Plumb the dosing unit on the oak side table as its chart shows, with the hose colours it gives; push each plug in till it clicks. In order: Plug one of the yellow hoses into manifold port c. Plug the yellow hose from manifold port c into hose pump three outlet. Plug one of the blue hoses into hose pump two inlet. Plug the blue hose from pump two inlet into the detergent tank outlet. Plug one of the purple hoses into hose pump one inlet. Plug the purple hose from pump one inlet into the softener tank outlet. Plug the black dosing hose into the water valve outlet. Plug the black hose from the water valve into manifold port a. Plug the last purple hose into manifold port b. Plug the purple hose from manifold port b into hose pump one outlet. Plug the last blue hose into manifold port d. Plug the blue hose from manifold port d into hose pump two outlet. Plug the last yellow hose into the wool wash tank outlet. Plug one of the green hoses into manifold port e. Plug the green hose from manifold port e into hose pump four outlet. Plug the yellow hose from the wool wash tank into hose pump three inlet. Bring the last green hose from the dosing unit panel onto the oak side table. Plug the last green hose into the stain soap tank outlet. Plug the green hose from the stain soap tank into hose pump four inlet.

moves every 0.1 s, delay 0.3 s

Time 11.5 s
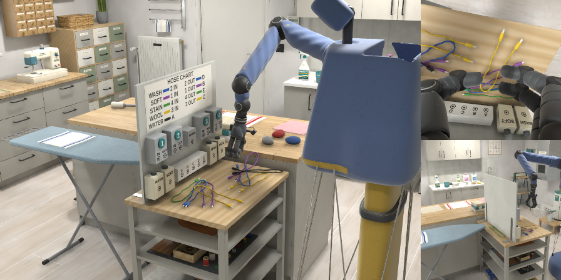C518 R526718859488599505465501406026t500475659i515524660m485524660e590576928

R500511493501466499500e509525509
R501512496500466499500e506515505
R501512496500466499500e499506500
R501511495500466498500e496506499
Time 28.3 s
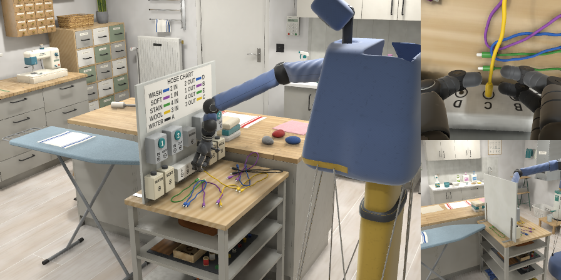C518 R482753911481597511450500413027t500475658i515524660m485524660e595628930

R512495464500469495500
R511499464500466494500e488491496
R510500465500466494500
R511499464500466494500
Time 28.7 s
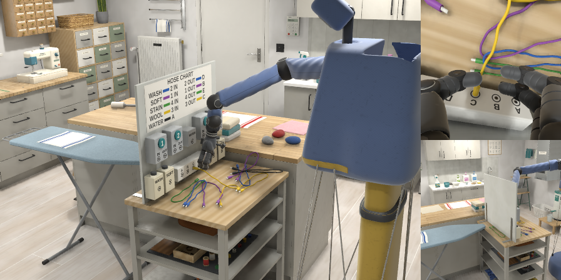C518 R488747901481598507473502404027t500475658i515524660m485523660e597624932

R512500465500466494500
R511499465499466495500
R510499464499467497500e484495492
R511500464499467498500e486494493
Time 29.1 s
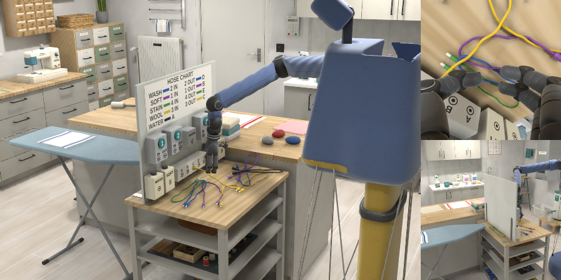C518 R492748886488599500524503403026t500475658i515524660m485523660e592620930

R511500464498466499500e488495494
R512500464498466500500e490495495
R512499464498467501500
R511499464497467501500
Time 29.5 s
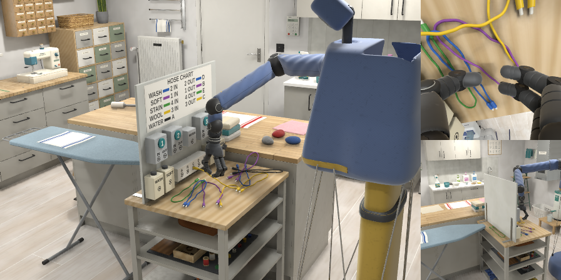C518 R498749869494600494573500432026t500475658i515524660m485523660e585617927

R510500465497467501500
R510500467498469501500
R509500473498474501500e487496492
R506499480498481500500
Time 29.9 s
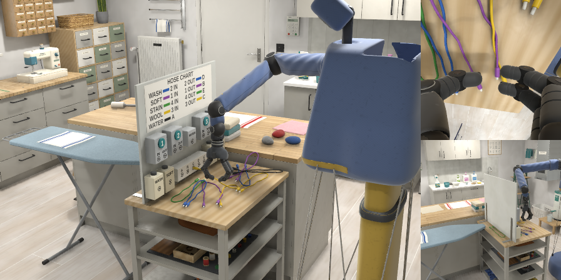C518 R502749856497599489595499469026t500475658i515524660m485523660e581615925

R503498489499490500500
R502499496
hold
R501499499
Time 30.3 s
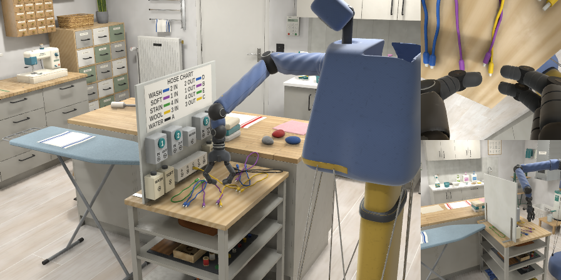C518 R505749846500599486600500504026t500475658i515524660m485523660e575613921

R500501498
R500511495
R499523491500500499500
R499534488
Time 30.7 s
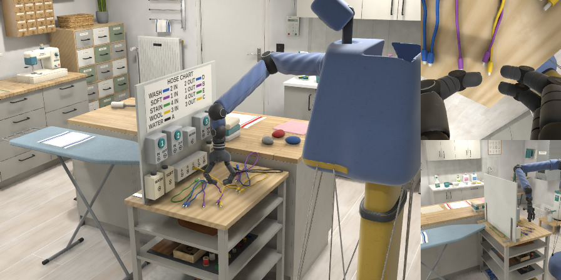C518 R505750846500599486600500504026t500475658i515524660m485523660e575613921

R498540486500499499500
R499536488
R498527493e492517490
R495516497e493510492
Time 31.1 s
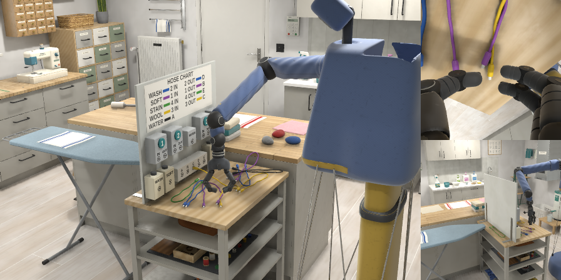C518 R505763842503599486600498505026t500475658i515524660m485523660e571623916

R493509498
R493506499
R496506498
R498504499
